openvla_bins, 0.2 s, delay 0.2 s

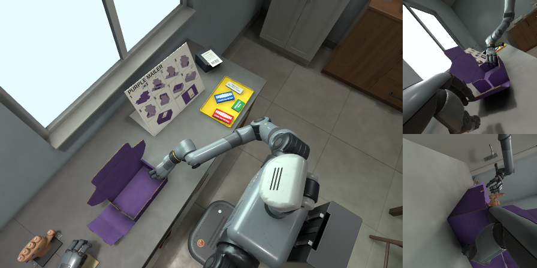R -221 191 1242, -60 23 76, -48 66 -58, 5, tips 17 35 123, 24 56 124, 6 58 124, -14 59 121. L -454 464 998, 5 1 100, -22 98 0, 30, tips 17 -24 123, 26 -70 125, 6 -71 125, -15 -71 121. Camera 1232, 6 -44 -90

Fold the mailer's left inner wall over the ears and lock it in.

128 128 128 128 128 128 0 128 128 128 128 128 128 128 128 128 128 128 128 132 129 144 128 128 128 82 128 128 128 128 128 128 128 128 128 128 128 128
